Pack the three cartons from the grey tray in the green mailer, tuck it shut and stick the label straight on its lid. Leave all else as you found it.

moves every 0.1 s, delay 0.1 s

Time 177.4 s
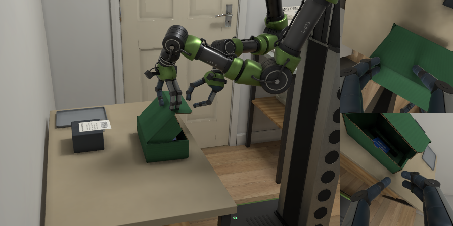C525 R521657613429568482433443547022t500480645i512519647m488519646e615610689 L496643573505598479447521582070t500544646i512457646m488457647e584611562

R517502466528474494500 L510511501
R510504458527473493500 L510511501m500501499
R504505452525474491500 L510511501
R500504455520477491500 L507508501m500499500
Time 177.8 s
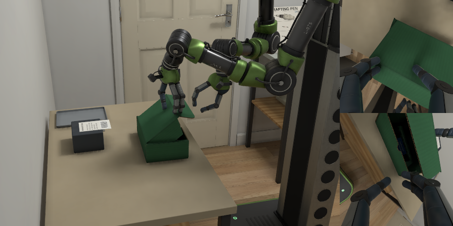C525 R526658601439578485421439502022t500480645i512519647m488519646e597616678 L499646574505598479447520582069t500544645i512457646m488458646e588613562

R499502463516483493500
R500501477509489495500
hold
hold
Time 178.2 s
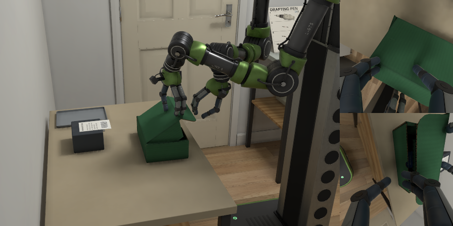C525 R526659592446583488418445482022t500480645i512519647m488519646e589617667 L500647574505598480446520582070t500544645i512457646m488457647e589613562

hold
hold
hold
R495501499501500499500
R490502498
